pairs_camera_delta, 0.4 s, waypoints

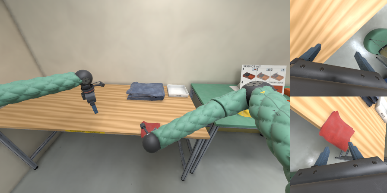R 47 250 702, 8 20 98, 66 -75 10, 61. L -332 62 727, 0 78 62, 45 56 -70, 109. Base. Head 3 33. Camera 1455, 0 -83 -55

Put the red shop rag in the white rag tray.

R: position x=-3 y=+17 z=-5 rotation rx=+11.7 ry=-2.2 rz=-13.8 grip=-5 | L: position x=+0 y=+0 z=+0 | base forward=+0 left=+0 turn_left=+0.0
